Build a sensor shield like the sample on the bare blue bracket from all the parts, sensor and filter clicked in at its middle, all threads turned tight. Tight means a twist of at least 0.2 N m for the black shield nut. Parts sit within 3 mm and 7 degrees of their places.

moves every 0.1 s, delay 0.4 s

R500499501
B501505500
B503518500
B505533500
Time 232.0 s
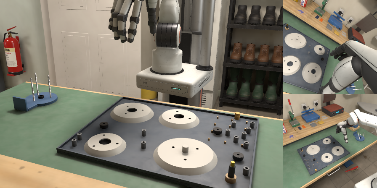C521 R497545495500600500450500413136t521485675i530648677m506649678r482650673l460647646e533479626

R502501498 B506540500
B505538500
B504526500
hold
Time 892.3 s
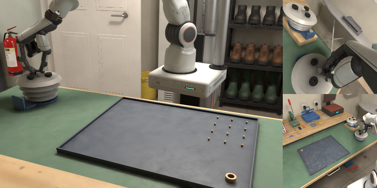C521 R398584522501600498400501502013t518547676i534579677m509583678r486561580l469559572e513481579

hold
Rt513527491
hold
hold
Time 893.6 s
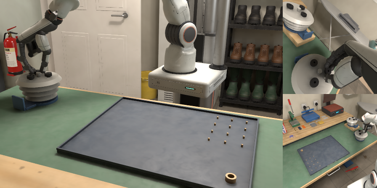C521 R398584522501600498400501505018t517544676i534582678m509585679r486561580l469559572e512482579

Rt502500501i500504501m500502500r500498509l501499505
Rl501500503
Ri500498500r500499507l501500502
R501498501500498500500r500500503l500500502
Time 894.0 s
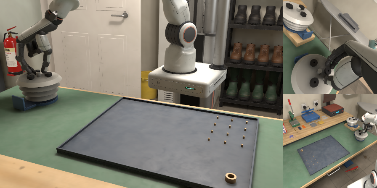C521 R398584522501600498400501505035t520537676i534594677m509594678r486559585l469556576e512482579

R500498501500493500500r500500502l500500502
R500499500500487501500r500500501l500500503
R501499501500481500500
R501499501500478500500l501500503
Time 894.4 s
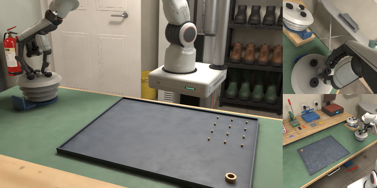C521 R398584522501600498400501504033t521539677i534594678m509594678r486557593l470556580e513482579

R500499501500478501500
R501499501499479500500
R501499501499481500500
R500499501499481500500
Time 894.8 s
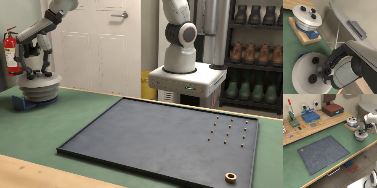C521 R398584522501600499403501478033t521539677i534594678m509594678r486557594l469556584e513481581

R500500501499480500500
R500499501499479500500
R501499500499479500500
R501499500499482500500
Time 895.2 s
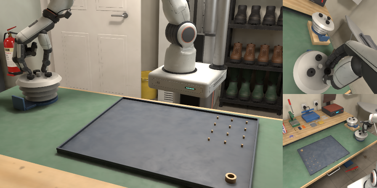C521 R398584522501600500414501449033t521539677i534594678m509594678r486557594l470556585e511481583

R501499500499488500500
hold
hold
hold
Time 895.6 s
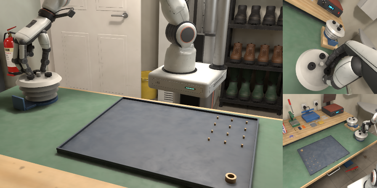C521 R398584522500600500433501426033t521539677i534594678m509594678r486557594l470556585e507483584

hold
hold
hold
hold
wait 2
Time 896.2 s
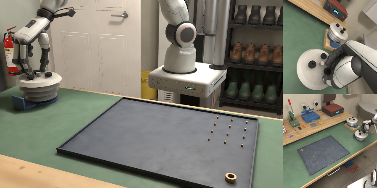C521 R398584522501600500436500423033t521539677i534594678m509594678r486557594l470556585e506483584

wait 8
Rt501502500m500498500
Rt501506500i500496500m500494500
hold
R501499500t500506500i500496500m500494500
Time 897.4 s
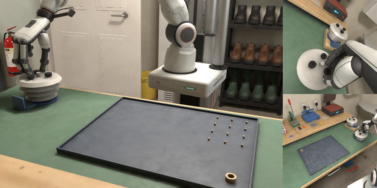C521 R398584522501600500436500423033t521539677i534594678m509594678r486557594l470556585e506483584

Rt500500499i500496500m500494499
Rt500500499i500496500m500494499
Ri500496500m500495500
Ri500495500m500496500
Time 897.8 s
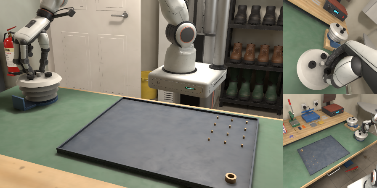C521 R398584522501600500436500423025t522543677i534590678m509588678r486557594l470556585e506483584

Rm500501500
Ri500495500m500501500
Ri500495500
Rt501508499i499497499m500496499r500500499l500500499
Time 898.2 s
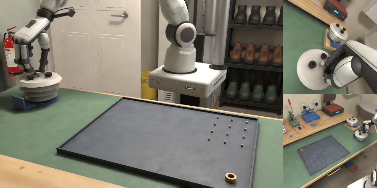C521 R398584522501600500436500423020t521542676i534586678m509582678r486557594l470556585e506483584

Rt502519495i498493497m500491496r500500496l500500497
Rt503529491i497488495m499486494l501500496
Rt503525492i498489496m499489495r500500496l501501496
Rt503523493i498489496r500500496l501501496
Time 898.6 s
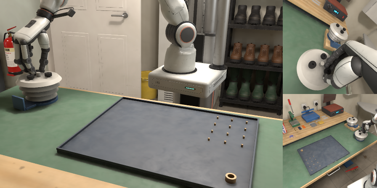C521 R398584522501600500436500423018t521542677i534582679m509583678r486557594l470556585e506483584

Rt503526492i498488496m500488495r500500496
Rt503529490i497486495m499487494r500501496l501501497
Rm499486494r500501496l500501497
Rr500501496l500501497
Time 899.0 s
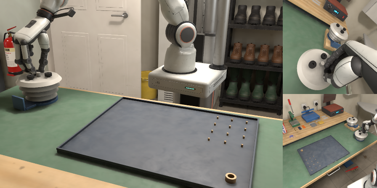C521 R398584522501600500436500423014t521545676i534581678m508580677r486557589l470556580e506483584

Rt504529490r499501496l500501497
Rm500487494r499501497l500501497
R500499500500500500500
Rr500502498l500501499
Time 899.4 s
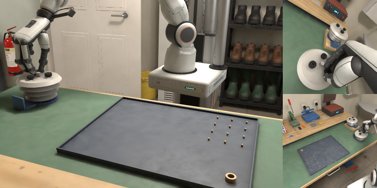C521 R398584522501600500436500423014t521545676i533581678m508580677r486558584l470558576e506483584

hold
hold
R501499501500502500500
R501499501500507500500
